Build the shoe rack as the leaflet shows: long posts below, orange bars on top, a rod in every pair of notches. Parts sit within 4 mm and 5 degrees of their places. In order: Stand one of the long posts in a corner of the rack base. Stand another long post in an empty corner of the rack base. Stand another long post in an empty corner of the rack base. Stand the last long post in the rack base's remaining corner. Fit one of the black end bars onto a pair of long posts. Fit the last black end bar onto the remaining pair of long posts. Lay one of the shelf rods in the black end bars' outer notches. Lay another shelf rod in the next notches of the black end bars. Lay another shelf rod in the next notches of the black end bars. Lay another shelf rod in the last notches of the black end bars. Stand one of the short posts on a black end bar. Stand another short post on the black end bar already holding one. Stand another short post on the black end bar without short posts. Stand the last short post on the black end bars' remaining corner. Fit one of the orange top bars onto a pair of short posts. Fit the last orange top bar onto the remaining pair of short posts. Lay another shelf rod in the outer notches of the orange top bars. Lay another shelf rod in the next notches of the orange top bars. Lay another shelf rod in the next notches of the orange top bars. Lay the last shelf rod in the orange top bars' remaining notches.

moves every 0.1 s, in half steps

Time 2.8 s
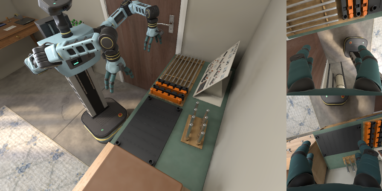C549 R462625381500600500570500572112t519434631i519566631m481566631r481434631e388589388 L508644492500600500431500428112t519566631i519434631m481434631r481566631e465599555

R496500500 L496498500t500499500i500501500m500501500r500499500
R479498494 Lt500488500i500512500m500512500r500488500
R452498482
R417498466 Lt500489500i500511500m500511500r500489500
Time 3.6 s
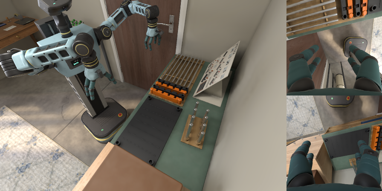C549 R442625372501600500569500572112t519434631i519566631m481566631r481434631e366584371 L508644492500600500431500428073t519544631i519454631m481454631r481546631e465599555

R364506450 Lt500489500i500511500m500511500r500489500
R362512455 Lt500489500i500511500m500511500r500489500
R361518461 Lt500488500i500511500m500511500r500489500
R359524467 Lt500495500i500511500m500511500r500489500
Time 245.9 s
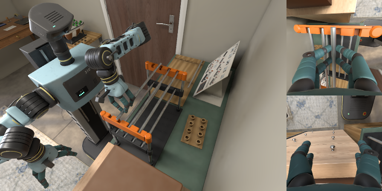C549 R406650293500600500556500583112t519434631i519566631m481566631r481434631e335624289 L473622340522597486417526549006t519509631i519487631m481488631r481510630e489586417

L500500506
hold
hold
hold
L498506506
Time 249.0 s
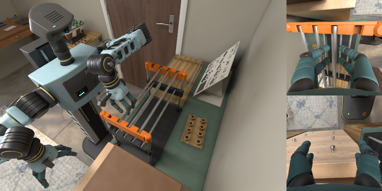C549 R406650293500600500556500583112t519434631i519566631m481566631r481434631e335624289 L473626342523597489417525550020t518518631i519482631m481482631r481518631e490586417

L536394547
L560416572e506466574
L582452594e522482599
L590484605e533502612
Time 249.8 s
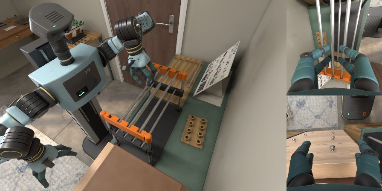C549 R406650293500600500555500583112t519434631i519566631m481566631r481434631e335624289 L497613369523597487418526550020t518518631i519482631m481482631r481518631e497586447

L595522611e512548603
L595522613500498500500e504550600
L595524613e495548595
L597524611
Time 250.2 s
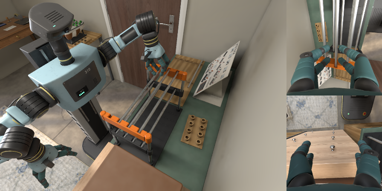C549 R406650293500600500555500583112t519434631i519566631m481566631r481434631e335624289 L513616387522597487417526550020t518518631i519482631m481482631r481518631e498594464

L597524611
L597522611
L595522611
L595522611
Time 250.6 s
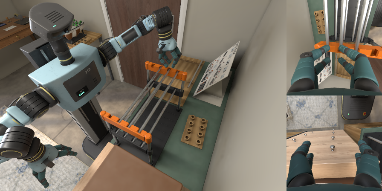C549 R406650293500600500556500583112t519434631i519566631m481566631r481434631e335624289 L529620405522597487417526550020t518518631i519482631m481482631r481518631e496602477

L595524611
L595524611
L595524611
L595524611
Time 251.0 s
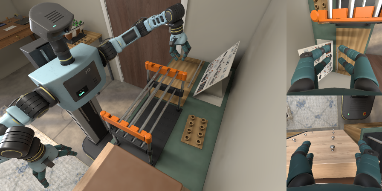C549 R406650293500600500556500583112t519434631i519566631m481566631r481434631e335624289 L545624423522597487417525550020t518518631i519482631m481482631r481518631e493608484

L595530609e487512519
L593538607500498498500
L588554601
L580574594
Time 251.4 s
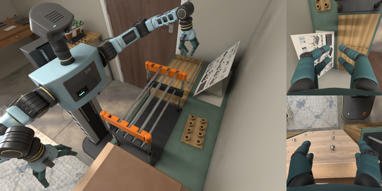C549 R406650293500600500556500583112t519434631i519566631m481566631r481434631e335624289 L559628439521597486417525549020t518518631i519482631m481482631r481518631e491610486

L569596583
L557612568502500498500
L542626549
L527636534
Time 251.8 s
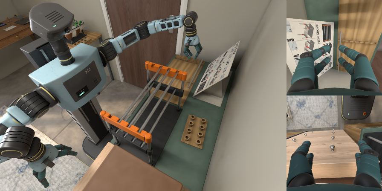C549 R406649293500600500556500583112t519434631i519566631m481566631r481434631e335624289 L571647453521597486417525549020t518518631i519482631m481482631r481518631e491614488

L516642519
L505646510
L500646504
L498646502
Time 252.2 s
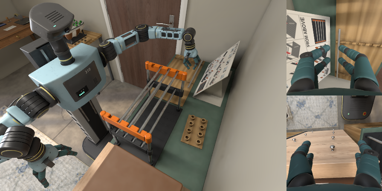C549 R406649293500600500556500583112t519434631i519566631m481566631r481434631e335624289 L574671455522597487417525549020t518518631i519482631m481482631r481518631e490619489

L496636500
L496616500
L496584500
hold
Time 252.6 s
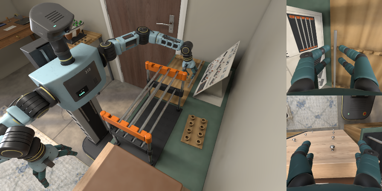C549 R406650293500600500556500583112t519434631i519566631m481566631r481434631e335624289 L574691455522597487417525549020t518518631i519482631m481482631r481518631e491623489

L498518500
hold
hold
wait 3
L496498498
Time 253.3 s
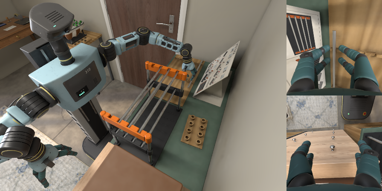C549 R406650293500600500556500583112t519434631i519566631m481566631r481434631e335624289 L574693455522597487417526549020t518518631i519482631m481482631r481518631e491624488

hold
L496498498
hold
hold
hold
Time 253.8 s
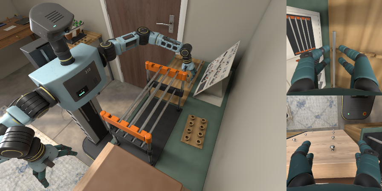C549 R406650293500600500556500583112t519434631i519566631m481566631r481434631e335624289 L573693455522597487417526549020t518518631i519482631m481482631r481518631e491624488

L509510509
L517524517
L519534517e520506476
L515538509e518504477
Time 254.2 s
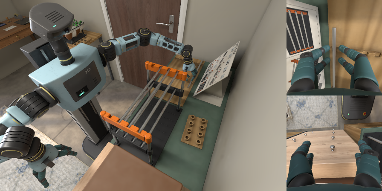C549 R406649293500600500556500583112t519434631i519566631m481566631r481434631e335624289 L576697457522597487417526549020t518518631i519482631m481482631r481518631e493624486

L510536501
L508534497
L506534498
L506532496
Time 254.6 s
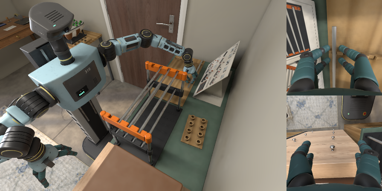C549 R406650293500600500555500583112t519434631i519566631m481566631r481434631e335624289 L577703457522597487417526549020t518518631i519482631m481482631r481518631e495626483

L504522498
hold
hold
hold
Lt500495500i500505500m500506500r500496500
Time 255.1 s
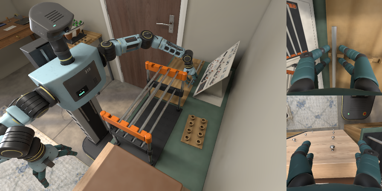C549 R406650293500600500556500583112t519434631i519566631m481566631r481434631e335624289 L578706456522597487417526549020t518518631i519482631m481482631r481518631e496627481

hold
L498496502t500495500i500505500m500506500r500496500
Lt500495500i500505500m500506500r500496501
Lt500495500i500505500m500501499r500496500
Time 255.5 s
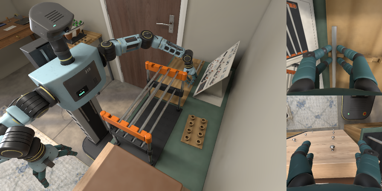C549 R406650293500600500556500583112t519434631i519566631m481566631r481434631e335624289 L578705456522597487417526549009t518513632i519487631m481487632r481514631e496627481

L498498500t500500499i500501500m500501499r500495500
Lt500500499r500497500
Lt500493497i500510496m500512496r500492497
Lt500487495i500519491m500520492r500484492
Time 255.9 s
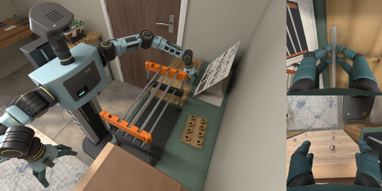C549 R406650293500600500556500583112t519434631i519566631m481566631r481434631e335624289 L578705456522597487417526549007t518511631i519488631m481488631r481512631e496627481

Lt500483493i500525487m500525488r500478488
Li500523488
hold
Lt500485493
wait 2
L498470500
L498440500
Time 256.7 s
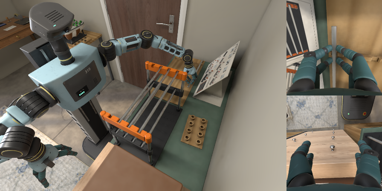C549 R406650293500600500556500583112t519434631i519566631m481566631r481434631e335624289 L578705456522597487417526550005t518510631i519489631m481489631r481511631e496626482

L498400500
L498376500
L498358500
L496352500
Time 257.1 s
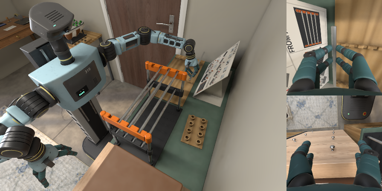C549 R406650293500600500556500583112t519434631i519566631m481566631r481434631e335624289 L578683456522597486417526549005t518510631i519489631m481490631r481511631e493622486

L494352496
L489352491
L481354483e500464496
L472356474
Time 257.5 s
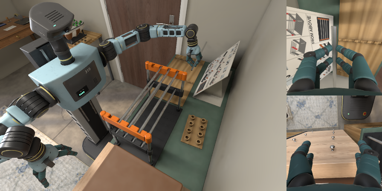C549 R406650293500600500556500583112t519434631i519566631m481566631r481434631e335624289 L576659455522596486417526549005t518510631i519489631m481490631r481511631e492617487

L459362463
L448368454
L437380443
L426394431
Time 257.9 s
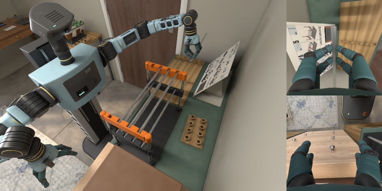C549 R406650293500600500556500583112t519434631i519566631m481566631r481434631e335624289 L568638447523596486417526549005t518510631i519489631m481490631r481511631e492612487

L416410420
L405426413
L398442406
L396456402e503480490
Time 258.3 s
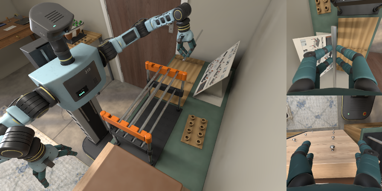C549 R406650293500600500556500583112t519434631i519566631m481566631r481434631e335624289 L553626433523596487417527549005t518510631i519489631m481490631r481511631e491610486

L394468400e505476486
L392478400
L390484398
L390486398
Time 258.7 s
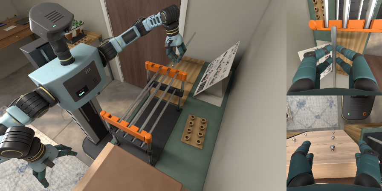C549 R406650293500600500556500583112t519434631i519566631m481566631r481434631e335624289 L536623416523596487417527549005t518510631i519489631m481490631r481511631e493606484

L390488398
L390488398
L390488398t500486494i500523488r500478488e519460440
L390488398498500502500e517454432
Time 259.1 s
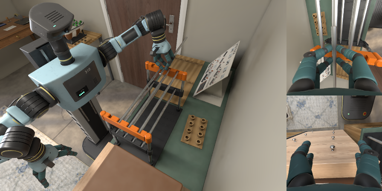C549 R406650293500600500556500583112t519434631i519566631m481566631r481434631e335624289 L518621399523596487417526549005t518510631i519489631m481490631r481511631e496601476

L390488400e514450425
L390490398e511450415
L390488398e507448405
L390488398
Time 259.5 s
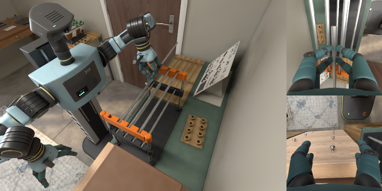C549 R406650293500600500556500583112t519434631i519566631m481566631r481434631e335624289 L501619382523596487417526549005t518510631i519489631m481490631r481511631e498593462

L390488398
L390490400
L388490400e475454386
L390488400e465456386
